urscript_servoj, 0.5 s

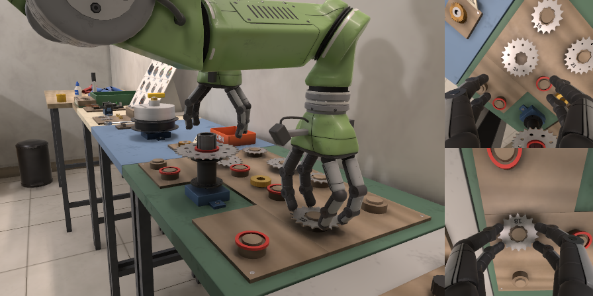R joints -2 -14 41 65 37 -113 -51, 457 -186 29, 0 0 -100, 1 100 0, 51, tips 19 -33 146, 18 34 146, -18 33 146, -18 -34 147. L joints -13 -17 51 69 127 131 -86, 452 132 101, -1 9 -100, 64 -76 -8, 103, tips 19 59 147, 18 -59 147, -18 -59 147, -18 60 147. Torso joints 840. Base. Camera 104 -527 245, 47 85 -25, 88 -48 1
servoj([-0.0312, -0.2372, 0.7149, 1.1348, 0.6443, -1.9705, -0.8838]) # right
rq_move(151) # right
set_thumb([0.019, -0.033, 0.146]) # right
set_index([0.018, 0.034, 0.146]) # right
set_middle([-0.018, 0.033, 0.146]) # right
set_ring([-0.018, -0.034, 0.147]) # right
servoj([-0.2328, -0.2896, 0.8861, 1.1963, 2.2140, 2.2924, -1.4977]) # left
rq_move(48) # left
set_thumb([0.019, 0.059, 0.147]) # left
set_index([0.018, -0.059, 0.147]) # left
set_middle([-0.018, -0.059, 0.147]) # left
set_ring([-0.018, 0.060, 0.147]) # left
set_torso([0.840])
set_base([0.000, 0.000, 0.0000])

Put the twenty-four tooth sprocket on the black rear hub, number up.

servoj([-0.0312, -0.2382, 0.7155, 1.1356, 0.6447, -1.9711, -0.8835]) # right
rq_move(181) # right
set_thumb([0.019, -0.021, 0.143]) # right
set_index([0.018, 0.016, 0.142]) # right
set_middle([-0.018, 0.016, 0.142]) # right
set_ring([-0.018, -0.017, 0.143]) # right
servoj([-0.2175, -0.1196, 0.7378, 1.1086, 2.1950, 2.2476, -1.1153]) # left
rq_move(46) # left
set_thumb([0.019, 0.060, 0.146]) # left
set_index([0.018, -0.060, 0.147]) # left
set_middle([-0.018, -0.060, 0.147]) # left
